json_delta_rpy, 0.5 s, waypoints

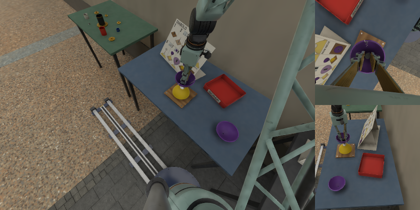R 502 517 167, 0 0 -100, -95 -31 0, 24. Camera 24 258 758, 33 35 -88, 73 -68 0

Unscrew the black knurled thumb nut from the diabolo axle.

{"arm": {"position": {"x": 0.1, "y": -0.1, "z": -1.1}, "rotation": {"roll": 0.0, "pitch": 0.0, "yaw": 47.8}, "grip": 0.00}}
